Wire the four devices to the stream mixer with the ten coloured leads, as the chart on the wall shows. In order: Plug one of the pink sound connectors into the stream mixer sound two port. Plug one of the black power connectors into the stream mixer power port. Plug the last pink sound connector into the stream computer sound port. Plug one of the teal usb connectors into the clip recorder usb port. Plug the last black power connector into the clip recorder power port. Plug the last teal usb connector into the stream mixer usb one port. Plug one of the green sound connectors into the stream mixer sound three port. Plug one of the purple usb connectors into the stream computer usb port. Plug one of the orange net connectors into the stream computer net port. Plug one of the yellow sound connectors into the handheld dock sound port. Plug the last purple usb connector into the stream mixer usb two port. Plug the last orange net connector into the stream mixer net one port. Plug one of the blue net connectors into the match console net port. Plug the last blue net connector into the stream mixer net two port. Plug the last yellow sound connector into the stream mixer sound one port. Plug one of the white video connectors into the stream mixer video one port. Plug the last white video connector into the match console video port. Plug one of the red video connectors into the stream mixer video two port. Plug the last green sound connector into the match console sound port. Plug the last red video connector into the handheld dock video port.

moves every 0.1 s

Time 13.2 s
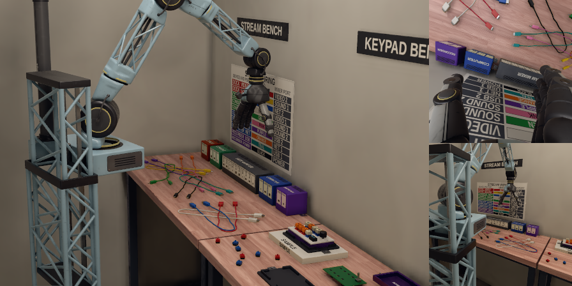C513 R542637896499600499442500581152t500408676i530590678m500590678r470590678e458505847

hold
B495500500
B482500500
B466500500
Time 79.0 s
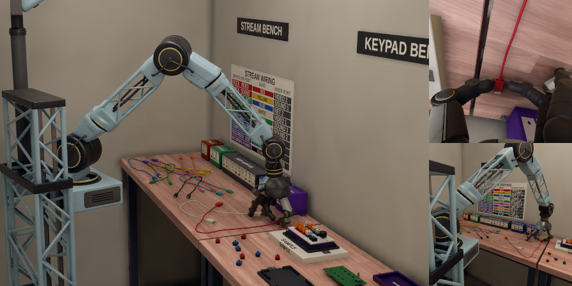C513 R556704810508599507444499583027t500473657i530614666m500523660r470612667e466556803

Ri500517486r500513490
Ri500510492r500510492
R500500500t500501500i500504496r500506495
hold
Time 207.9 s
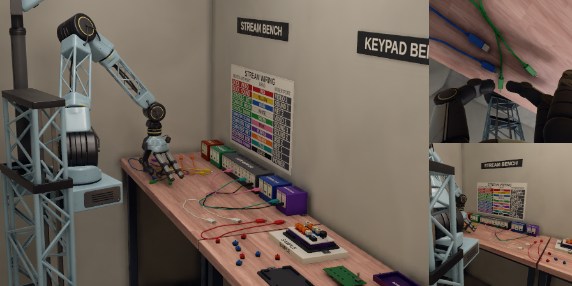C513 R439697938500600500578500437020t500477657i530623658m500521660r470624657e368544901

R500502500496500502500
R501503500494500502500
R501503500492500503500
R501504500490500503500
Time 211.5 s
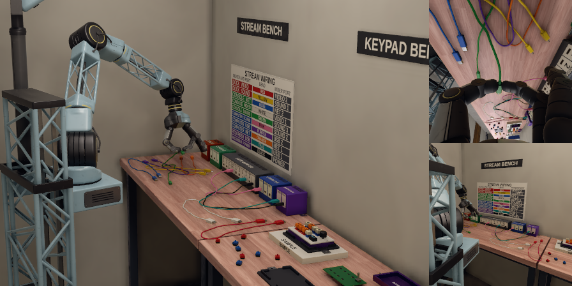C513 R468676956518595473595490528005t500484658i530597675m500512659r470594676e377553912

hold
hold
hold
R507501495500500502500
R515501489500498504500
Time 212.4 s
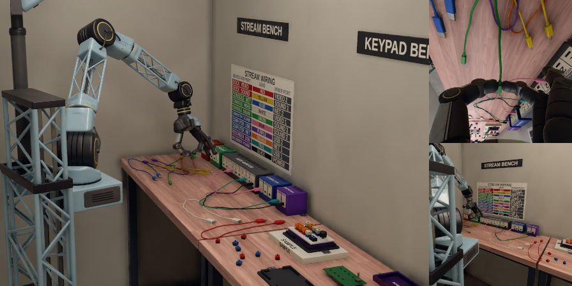C513 R480678946521595478583495556005t500484658i530594676m500512659r470594676e387548906

R532510466500459499500
R529509470500462499500
R527508472500466499500
R525506475500470499500e527487473
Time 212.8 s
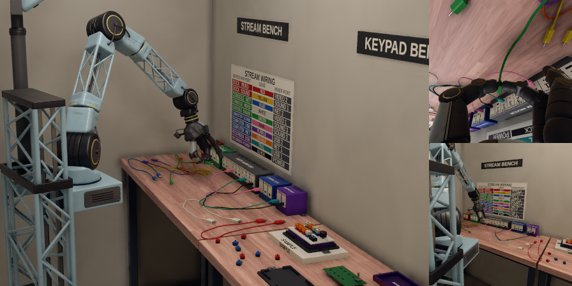C513 R493683933529595491541495591005t500484658i530594676m500512659r470594676e399540893

R522505478501473500500e524490477
R520505480500475500500e522493479
R520506480500476500500e523495480
R519506481500478500500e524497481
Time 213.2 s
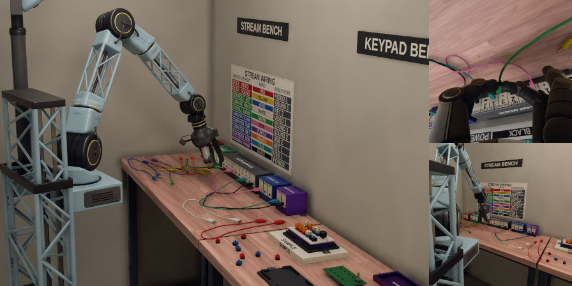C513 R501685926530595501510496599005t500484658i530594676m500512659r470594676e409537884

R518506483500480500500e524497481
R518506484500480499500e525498480
R519506484500480500500e527499479
R524511487501481500500e533504483
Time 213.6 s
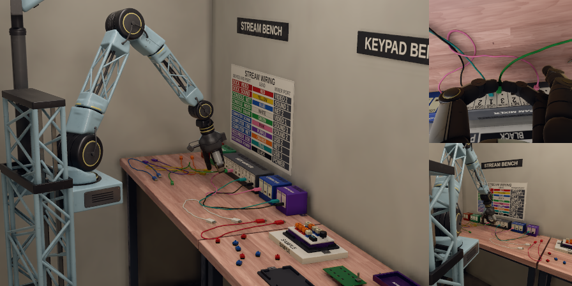C513 R509688918528595511476496597005t500484658i530594676m500512659r470594676e419536876

R529517491501482500500e538510489
R526518497500488500500
R518513501
R508506503
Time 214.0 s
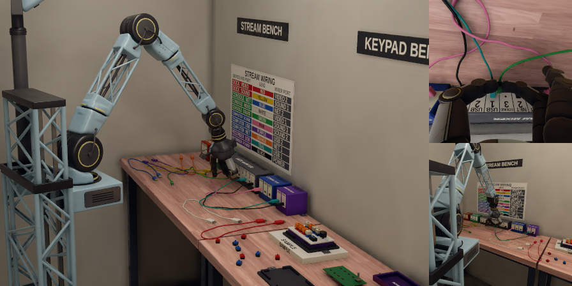C513 R519694917525595516460495592005t500484658i530594676m500512659r470594676e432540874

hold
hold
Rt500517487m500476485
hold
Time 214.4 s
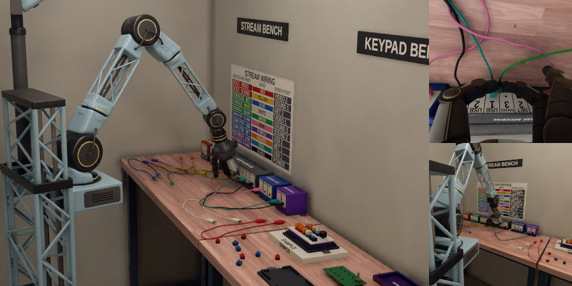C513 R519695917525595516460495592005t500484658i530594676m500512659r470594676e432541875

hold
R502501503500500499500
R503503507
R505503510499500499500
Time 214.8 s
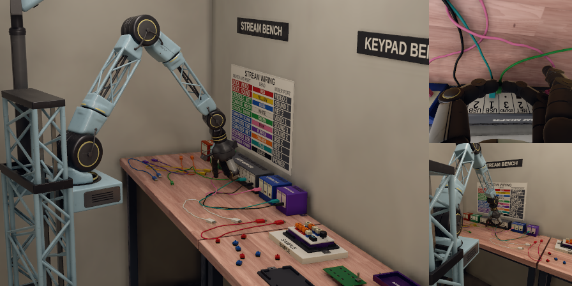C513 R519695918526595516460495592005t500484658i530594676m500512660r470594676e432541876

R507503512
R504503510
R499500507t500514493i500499501r500499501
R498498506t500506500i500495502m500480486r500495502
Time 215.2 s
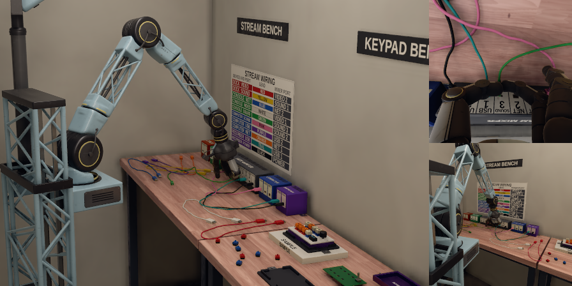C513 R521696921526595515460496592000t500493650i530594676m500511662r470594676e432543879

R498499506t500501504i500496502m500486490r500496502
R499500504i500499500r500499501
Rt500502502i500502499m500485489r500502499
R500500500t500504500i500504498m500484489r500504498
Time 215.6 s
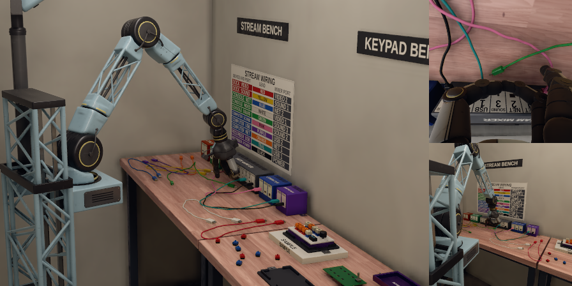C513 R520696923527595515460496592000t500491653i530590678m500510661r470590678e432543880

Rt500505500i500505498m500483489r500505498
Rt500506499i500505498m500483488r500507497
Ri500506498m500482487r500508497
Rt500507498i500506497m500481487r500509496
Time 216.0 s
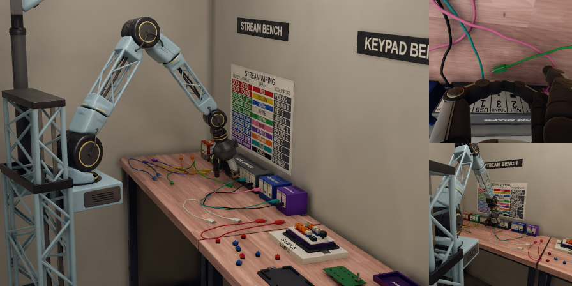C513 R521696923527595515460497592000t500492654i530596676m500509662r470591678e432543880

Rt500507497i500506497m500480486r500510495
Rt500508497m500479485r500510495
R500500500
Rt500509496m500478484
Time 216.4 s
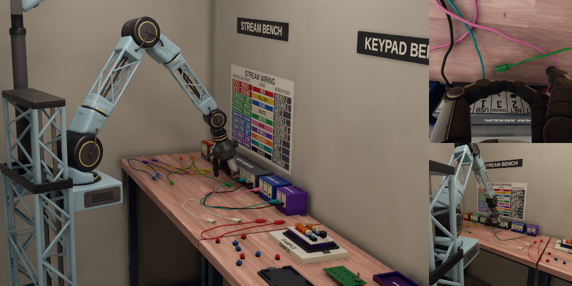C513 R521696923527595515460497592000t500492654i530600674m500509662r470593677e432543880

Rm500477484
Ri500501500m500476483r500507497
Rt500510495i500499500m500476482
Rm500475481r500506497
Rt500511494i500498501
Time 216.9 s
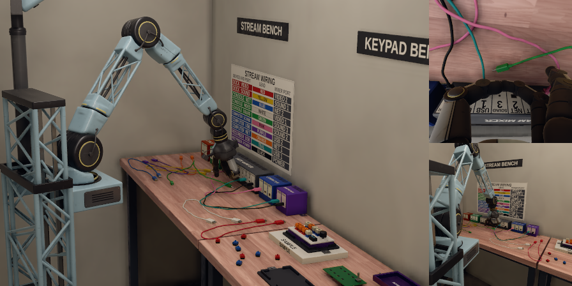C513 R521696922527595515461497592000t500492655i530599674m500509662r470593677e432543880

Rm500474480r500505498
R499498501t500512494i500499501m500473480r500504498
R500493500t500512493i500498501m500473479
R500487499500500500500r500504498
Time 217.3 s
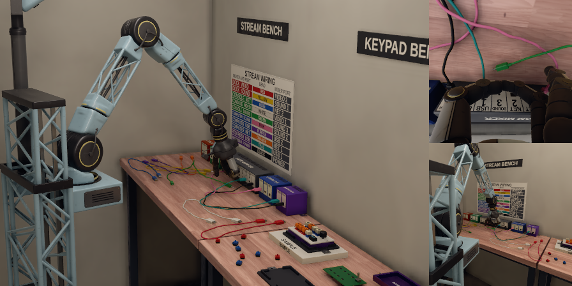C513 R521695923527595515460497592000t500492655i530597675m500509662r470593677e431543880

R498487500499502502500t500506496i500506497m500481485r500506497
R494490502499505504500t500495501i500517490m500497494r500517491
R488494507498509508500t500487503i500521487m500509498r500523486
R483496508497512511500t500487504i500520486m500511499r500522485
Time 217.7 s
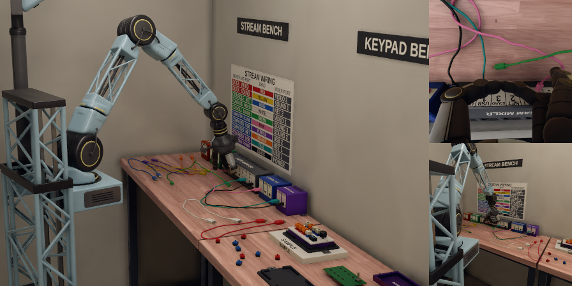C513 R518691924521597511470496595003t500486656i530608670m500512659r470613666e428542881

R479498511497514513500i500520485r500515489
R478501512498515514500i500522481r500508493
R481509511500514512500i500518484
R487520507500512509500i500502498
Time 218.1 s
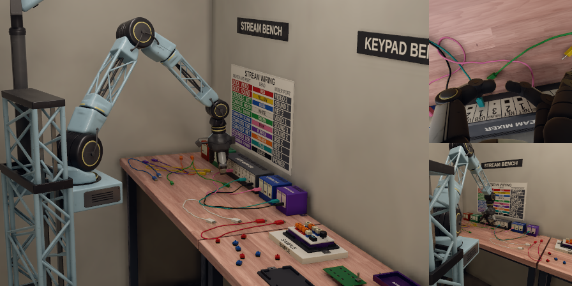C513 R509693928506600506491495600017t500479658i530627655m500520661r470621660e426545888

R493524504500508505500t500499500i500499501r500505496
R497521502500505502500r500505496e507511512
R499517500e505509509
R500514500t500502500i500500499m500498500
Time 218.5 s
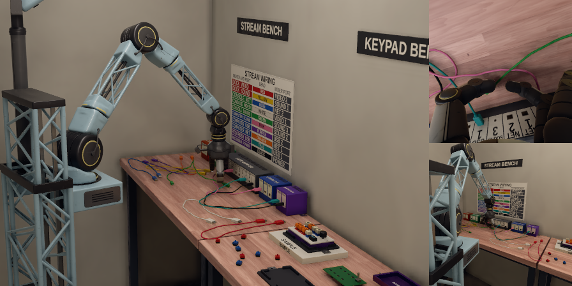C513 R508701929503600505498495600018t500478658i530624658m500520661r470624657e429550893

R500508500t500505500m500494500
Ri500501499
Rt500504500m500494500
Rt500504500m500494499
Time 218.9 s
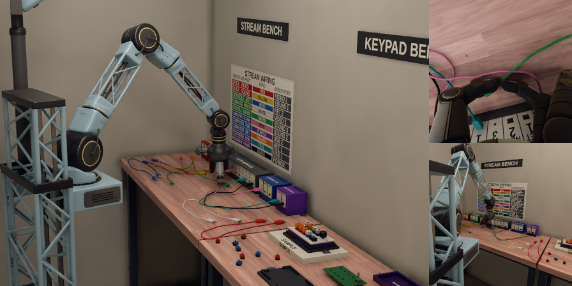C513 R508703929503600505498495600007t500483658i530621660m500513661r470625657e430551893

Rm500494500
Rt500504500m500495500
Rt500504500m500495500
Rt500505499m500494499
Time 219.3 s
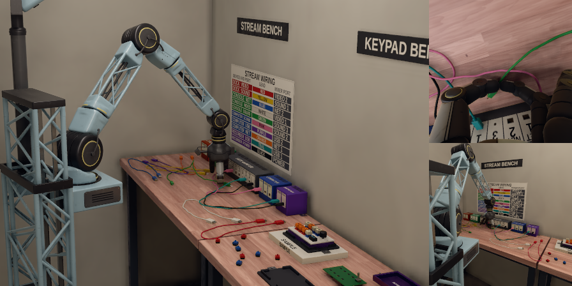C513 R508703929503600505498495600000t500486659i530622659m500508661r470625657e430551893

Rt500505499m500494499
Rt500505499m500495499
Rt500504497m500494496r500499500
Rt500511493i500499501m500483489r500496503
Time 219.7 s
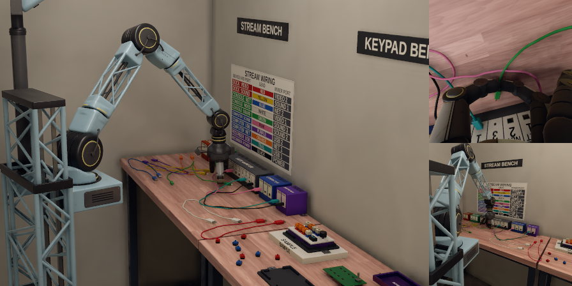C513 R508702929503600505498495600000t500488659i530622660m500507661r470624658e430551893

Rt500517488i500495504m500474480r500493506
R499499499t500518487i500492506m500472478r500492506
R498494499t500518487i500491507r500492506
R498488499i500492506m500472478r500492506
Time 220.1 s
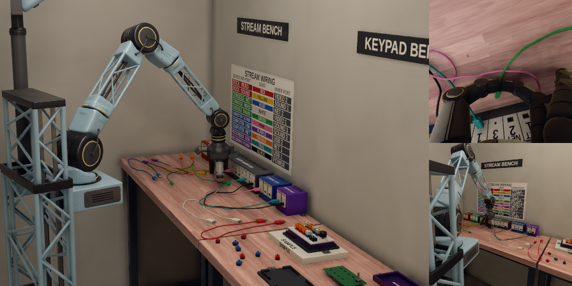C513 R508701929504600505498495600000t500488659i530614666m500506661r470615665e430550893

R497482499i500492505r500492505
R496481499r500492505
R496483499i500495503r500492505
R498487499i500493504r500492505
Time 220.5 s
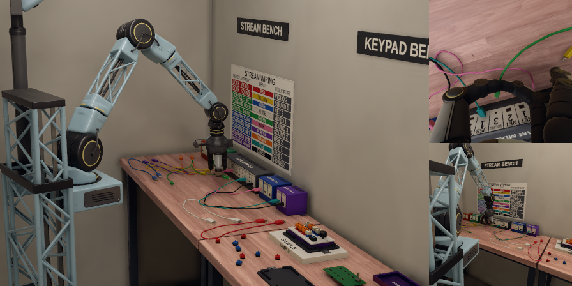C513 R506694928504600505498495600000t500488659i530606671m500506661r470605671e426546890

R499493499i500493504r500492505
Rr500492504
Ri500497501r500494503
Ri500498501
Ri500497501r500497501
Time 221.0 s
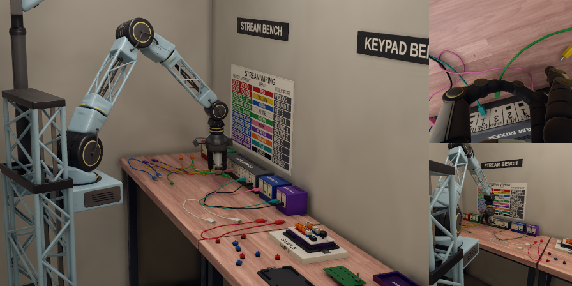C513 R506693928504600505498495600000t500488659i530598675m500506661r470596676e425546889

Ri500497501
R499500500
R493500496501504500500t500517488i500497501m500474480
R486500492501509501500t500514491i500496502m500478485r500497501
R475500485501515501500t500510493i500495502m500483489r500496502
